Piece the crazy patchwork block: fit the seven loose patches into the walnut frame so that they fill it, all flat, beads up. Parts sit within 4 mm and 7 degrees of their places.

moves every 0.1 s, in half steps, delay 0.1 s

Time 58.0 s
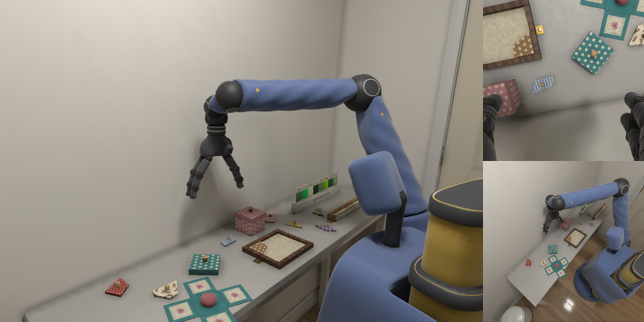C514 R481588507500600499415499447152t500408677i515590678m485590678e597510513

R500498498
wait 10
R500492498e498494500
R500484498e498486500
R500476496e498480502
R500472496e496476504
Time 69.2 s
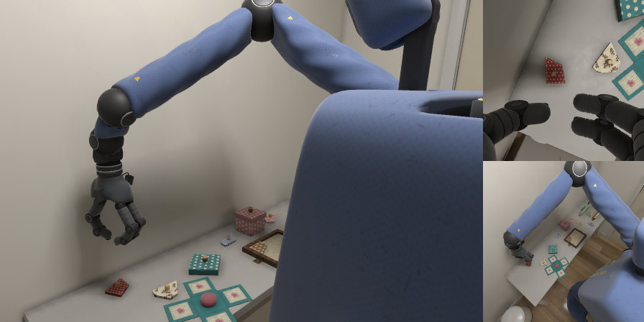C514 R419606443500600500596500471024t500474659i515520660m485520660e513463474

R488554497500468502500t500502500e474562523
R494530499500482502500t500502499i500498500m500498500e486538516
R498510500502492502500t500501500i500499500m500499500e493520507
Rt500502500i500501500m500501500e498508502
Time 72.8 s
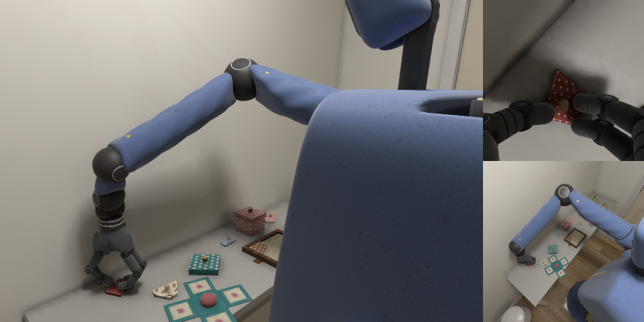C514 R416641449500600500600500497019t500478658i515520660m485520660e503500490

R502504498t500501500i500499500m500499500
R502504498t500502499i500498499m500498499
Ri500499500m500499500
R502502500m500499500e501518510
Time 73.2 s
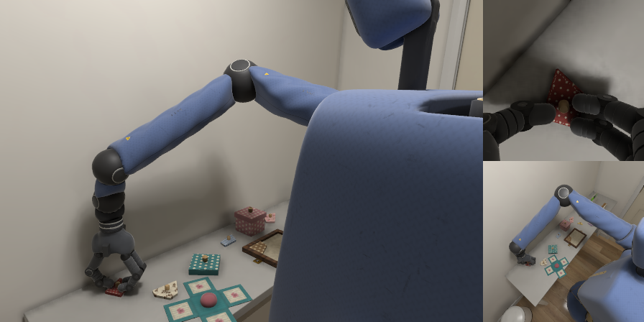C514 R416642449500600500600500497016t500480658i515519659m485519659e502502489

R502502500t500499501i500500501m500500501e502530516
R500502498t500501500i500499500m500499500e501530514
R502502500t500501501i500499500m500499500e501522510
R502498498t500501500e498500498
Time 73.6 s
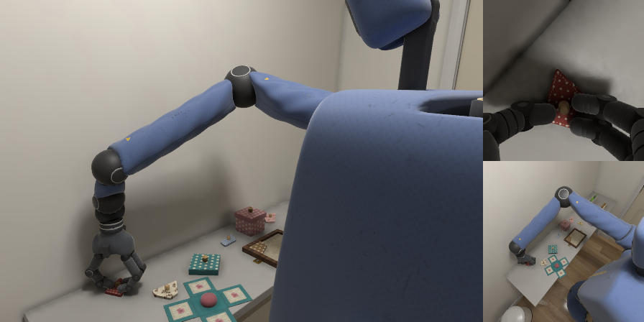C514 R416643449500600500600500497015t500480658i515518660m485518659e503506492

Rt500501500i500499500m500499500
Rt500501500i500499500m500499500
hold
Rt500501500i500499500m500499500
Rt500501500i500499500m500499500
hold
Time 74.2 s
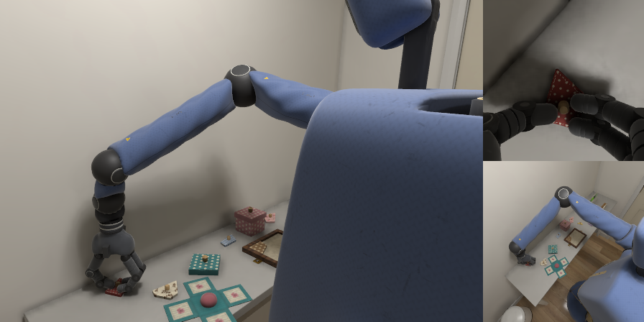C514 R416643449500600500600500497011t500482658i515516659m485516659e503505492

Rt500501500i500499500m500499500
R500494498m500499500
R502486498t500501500i500499500
R506472501500504500500i500499500m500499500
R521454508500516500500t500500501i500500501m500500501
R523456510500518500500t500504501i500496501m500496501
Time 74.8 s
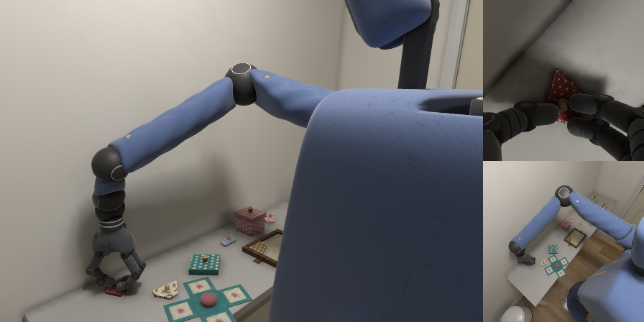C514 R416640449500600500600500496010t500483658i515515659m485515659e504503492

hold
R502496500t500505500i500495500m500495500
Rt500504500i500495500m500495500
R500496498t500491500i500508500m500508500
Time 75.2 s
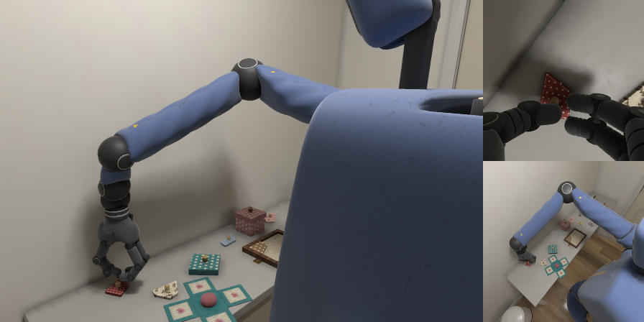C514 R419635451500600500599500488002t500487659i515512660m485512660e507500495

R502492498t500490500
R502488498
R500486498
R496490496500496500500
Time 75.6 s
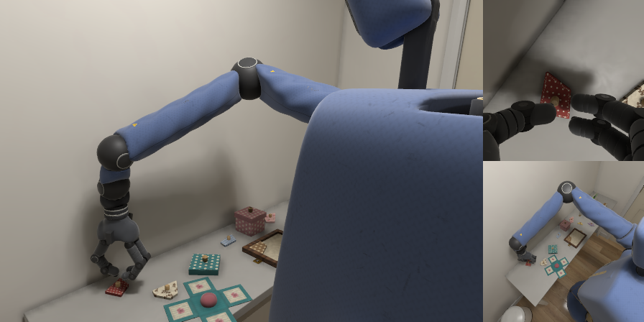C514 R419634451500600500599500488017t500479659i515519660m485518660e507500495

R489498495500490500500
R485510493500488500500
R487518493500490500500
R491520493500492500500
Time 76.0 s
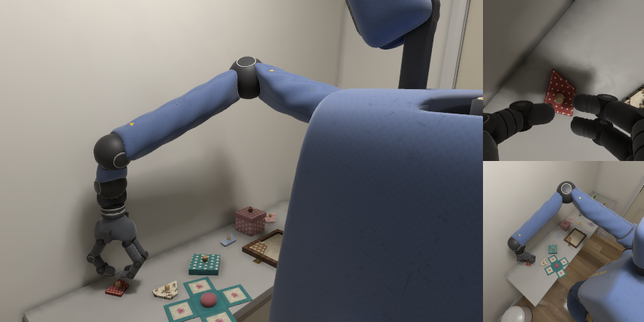C514 R417634450500600500600500494019t500478659i515520660m485520660e506500493

R496514496
R500508498
hold
hold
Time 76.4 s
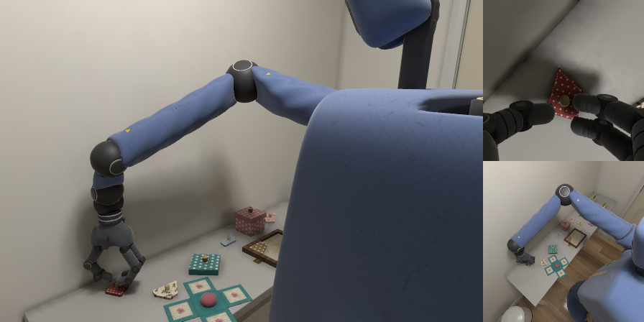C514 R415637449500600500600500497019t500478659i515520660m485520660e504502492

hold
R504504500
R506512499
R504516500
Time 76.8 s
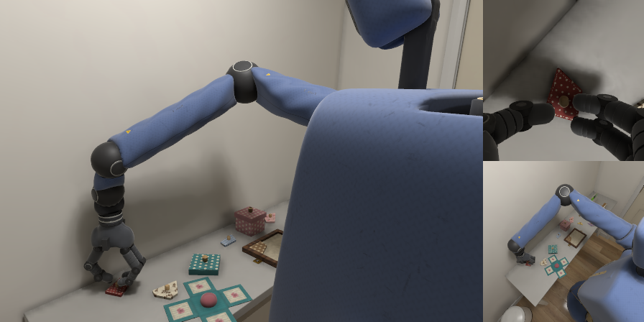C514 R416639449500600500600500497019t500478659i515520660m485520660e504502492

R502514500t500502500
R502510498t500504499i500498499m500498499
R502506498t500505500i500496500m500497500
R500502498t500505500i500495500m500495500
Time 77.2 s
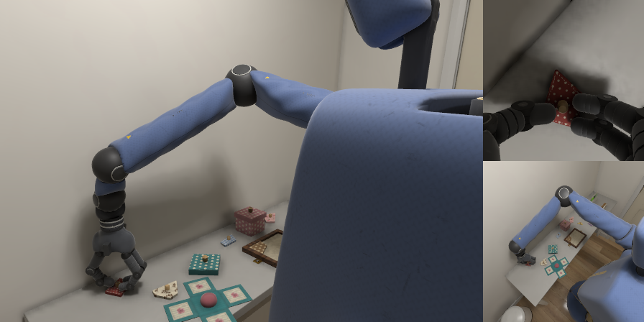C514 R416642449500600500600500497016t500481658i515519660m485519660e503505492

Ri500495500m500495500
R502498498t500503500i500495500m500495500
Rt500503500i500495500m500495500
Rt500498500i500500499m500495500
Ri500501500m500495500
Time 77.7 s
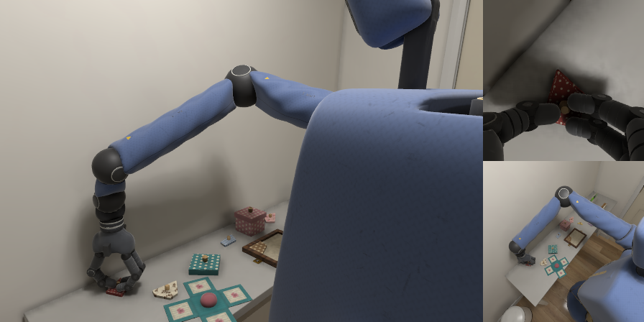C514 R416642449500600500600500497005t500485659i515514661m485513660e503505492

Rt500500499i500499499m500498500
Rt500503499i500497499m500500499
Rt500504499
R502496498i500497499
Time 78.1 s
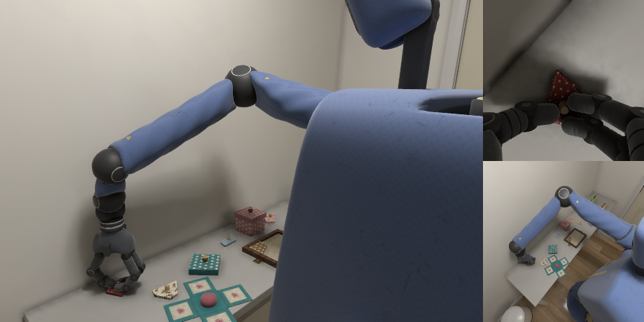C514 R416642449500600500600500497004t500484658i515513660m485509660e503505492

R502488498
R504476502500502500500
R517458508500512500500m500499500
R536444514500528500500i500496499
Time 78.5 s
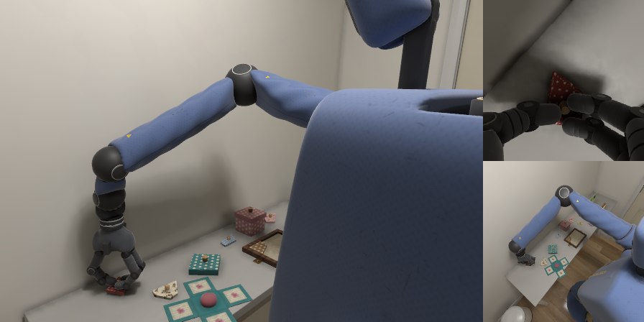C514 R416640449500600500600500497003t500486658i515513660m485510659e504504493

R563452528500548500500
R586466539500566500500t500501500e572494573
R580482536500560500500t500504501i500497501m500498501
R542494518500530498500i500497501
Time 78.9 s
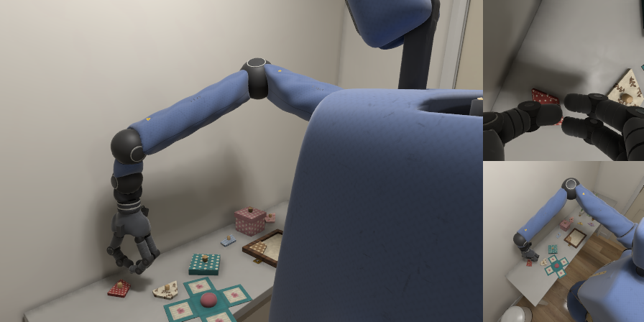C514 R429630456499600500593501463000t500487658i515510659m485509659e516499505

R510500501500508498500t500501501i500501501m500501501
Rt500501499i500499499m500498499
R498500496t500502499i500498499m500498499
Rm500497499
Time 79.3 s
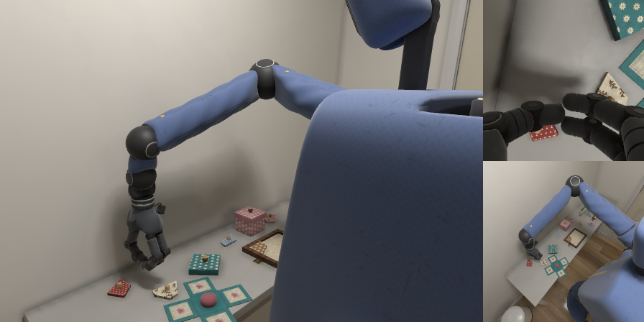C514 R434630458500600500587500450000t500490659i515508660m485508660e520500509

hold
R491498493500492500500t500499500i500501500m500501500
R478498484500478500500t500493500i500507500m500507500
R455502472500456500500t500488501i500512501m500513501
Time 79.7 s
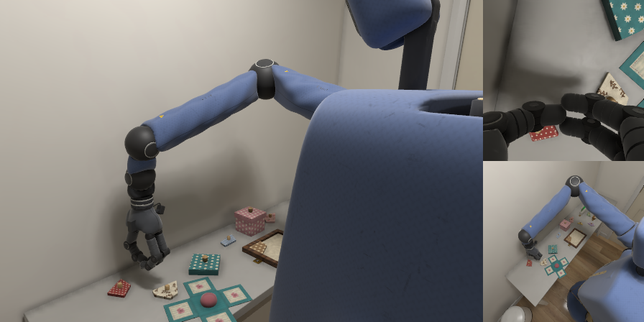C514 R433630458500600500588500453000t500491658i515507659m485506659e520500508

R434508461500436500500t500489501i500512501m500513501
R434520461502436500500
R449528469502452500500t500497500m500504500
R470526481500470502500
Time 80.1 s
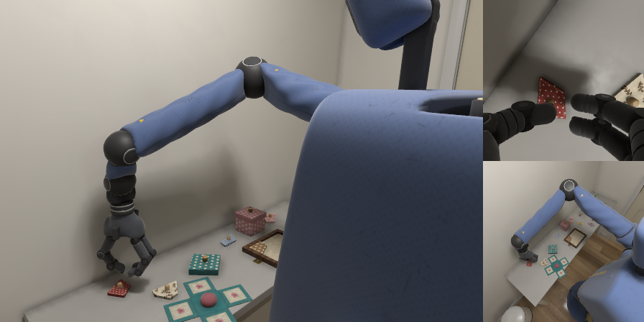C514 R421633451501600500600499491017t500480659i515519660m485519660e509499496

R489518493
R502508500500498502500
R504502500
hold
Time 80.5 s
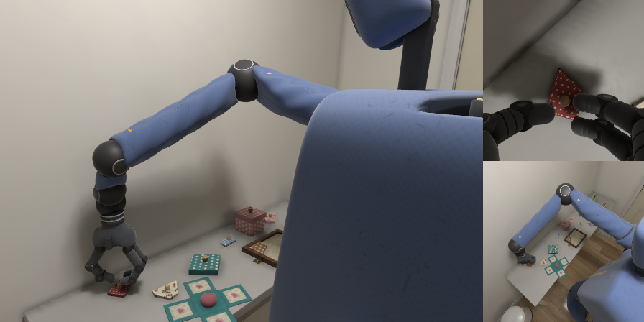C514 R417637449500600500600500505019t500479659i515520660m485520660e505501492

hold
R502506498
R504512498e496508498
R502516498e496510498
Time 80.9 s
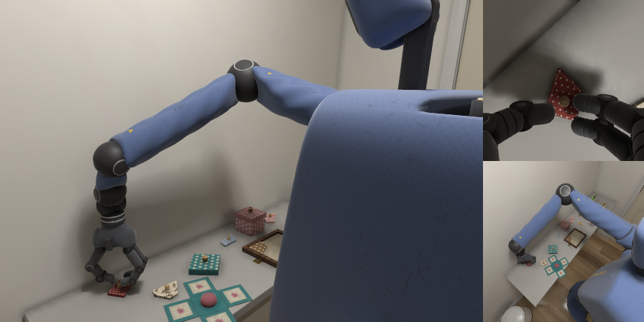C514 R417638448500600500600500505019t500479659i515520660m485520660e505502492

R502514498t500502500i500498500m500497500
R502512498t500503499i500498499m500499499
R502508500t500505500i500496500m500497500
Rt500505500i500495500m500495500
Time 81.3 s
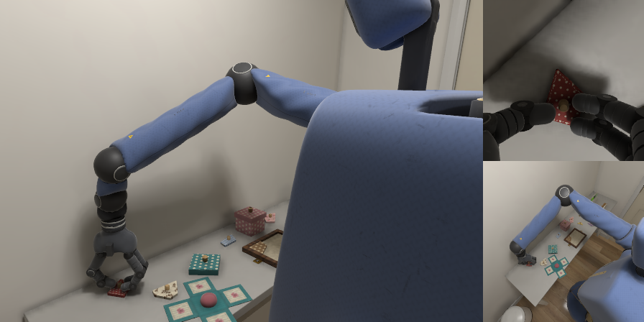C514 R418642448500600500600500505016t500480658i515519660m485519660e504504492

Ri500495500
R500496498t500503500i500495500m500495500
Rt500503500i500495500m500495500
Rt500498500i500500499m500495500
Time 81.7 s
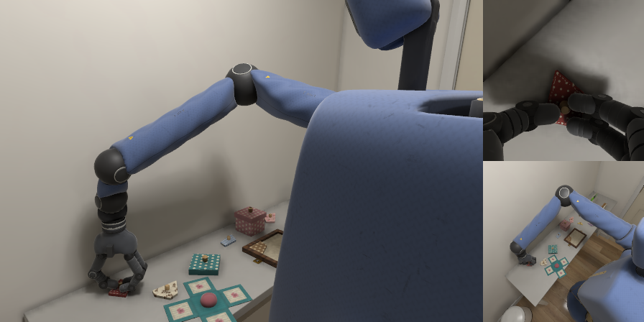C514 R418642448500600500600500505007t500485659i515514660m485514660e504504492

Ri500501499m500495500
Rt500500499i500499499m500498500
Rt500503499i500497499m500500499
Rt500504499i500496499
